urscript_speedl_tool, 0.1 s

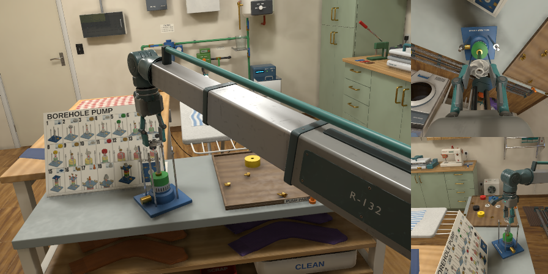R -185 363 1001, 0 100 0, 85 0 53, 42. Camera 581, -3 35 94, 100 8 0

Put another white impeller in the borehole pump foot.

speedl(in_tool([-0.002, 0.000, 0.082, 0.00, 0.00, 0.00]), a=5)
rq_move(156)
